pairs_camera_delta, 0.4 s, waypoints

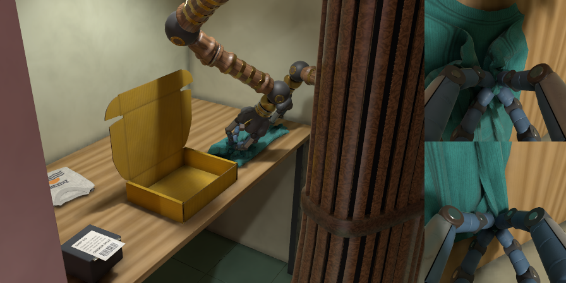R 219 -98 2028, -44 62 64, -9 -75 66, 10, tips 0 -16 175, 13 0 174, 0 14 174, -14 0 175. L 88 7 1805, -50 63 59, -86 -27 -44, 10, tips 0 16 175, 15 0 174, 0 -14 174, -15 0 174. Base. Camera 829, -1 -90 -43

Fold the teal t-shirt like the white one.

R: position x=+0 y=-2 z=-2 grip=+35 thumb thumb_x=+0 thumb_y=-16 thumb_z=+4 index index_x=+18 index_y=+1 index_z=+5 middle middle_x=+0 middle_y=+19 middle_z=+5 ring ring_x=-19 ring_y=+0 ring_z=+4 | L: position x=-1 y=-2 z=-1 grip=+35 thumb thumb_x=+0 thumb_y=+17 thumb_z=+4 index index_x=+18 index_y=+0 index_z=+5 middle middle_x=+0 middle_y=-19 middle_z=+5 ring ring_x=-17 ring_y=+0 ring_z=+5 | base forward=+0 left=+0 turn_left=+0.0
